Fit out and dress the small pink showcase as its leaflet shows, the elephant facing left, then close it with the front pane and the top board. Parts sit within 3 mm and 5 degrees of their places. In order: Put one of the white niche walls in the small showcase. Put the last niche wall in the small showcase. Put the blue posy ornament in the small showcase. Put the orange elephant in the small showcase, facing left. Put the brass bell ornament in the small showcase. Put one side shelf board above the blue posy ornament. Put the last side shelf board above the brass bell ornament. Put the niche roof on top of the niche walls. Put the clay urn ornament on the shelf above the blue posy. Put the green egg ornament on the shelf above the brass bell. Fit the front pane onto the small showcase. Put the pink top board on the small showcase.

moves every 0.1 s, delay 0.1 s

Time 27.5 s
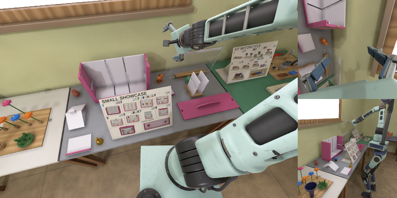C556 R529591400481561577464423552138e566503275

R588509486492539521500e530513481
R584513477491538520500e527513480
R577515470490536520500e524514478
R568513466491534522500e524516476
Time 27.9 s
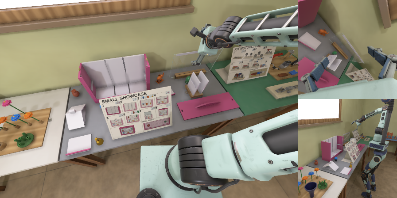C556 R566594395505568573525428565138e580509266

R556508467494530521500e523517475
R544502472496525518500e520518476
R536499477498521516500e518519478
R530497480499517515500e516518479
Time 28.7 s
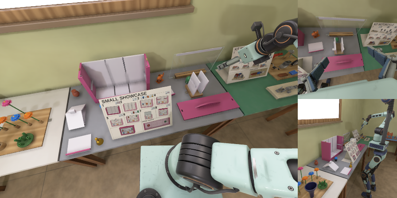C556 R604595373509581558591470529138e597525245

R517496483501510510500e507515483
R514496484501509510500e506514484
R512495486500507509500e505512486
R511496487500506508500e504511489
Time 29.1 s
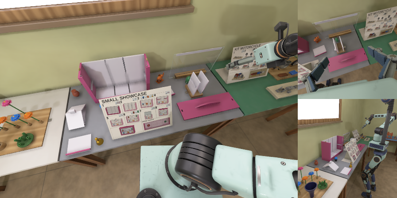C556 R611593365504581558598485513138e601532236

R509497489501506507500e503510489
R507497490501505505500e502508490
R505497492500504504500e501506493
R504498494500503504500
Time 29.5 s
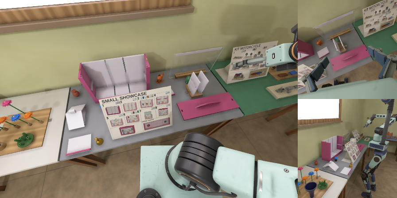C556 R616591360501581559600496505138e602537231

R504499495500502503500
hold
hold
hold
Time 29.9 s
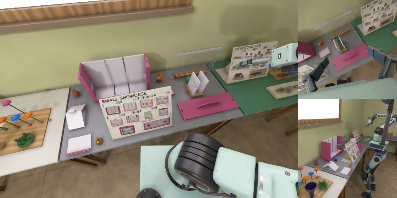C556 R617590357499581559600500501138e602538230

R500500500
B500500501
B504500509
B511499525
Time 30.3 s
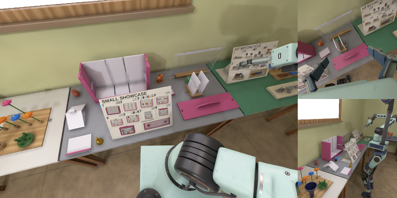C556 R617590358499581559600500502138e602538230

B518498543
B523498554
B524498556
B521499550
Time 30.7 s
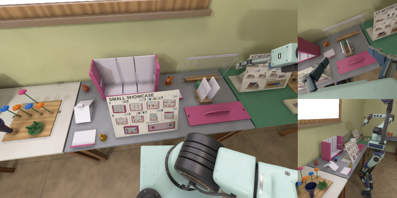C556 R617590358499581559600500502138e601538227

B514499535
B507499517
hold
hold
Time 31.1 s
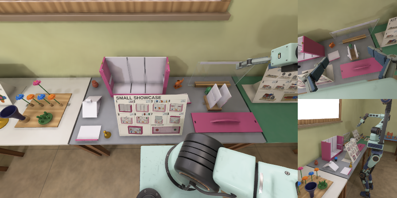C556 R617590357500581558600500501138e602538230

hold
hold
hold
R499511501500500498460
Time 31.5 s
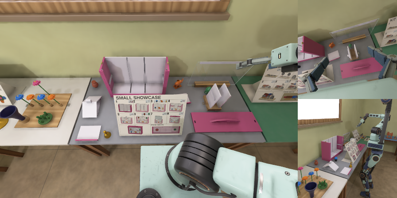C556 R617590357499581559600500502138e602538230

R499524502501501495460
R500538503501501493460
R500546503501501492460
R500552505501501495460
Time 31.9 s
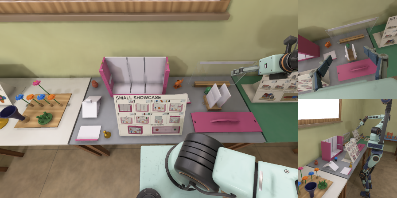C556 R617606359508580559600490500103e602537231

R499553506501500499460
R498554507500500503460
R496554508499500506466
R495552509499499506500
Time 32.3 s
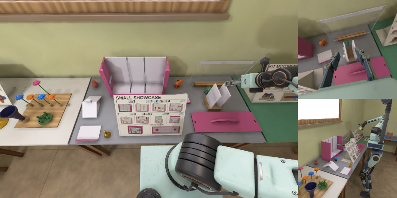C556 R616629362505580560600494500045e608542238

R495547508499499505500
R496536506499500504500e513521514
R498523505e509515510
R500511502e504506505
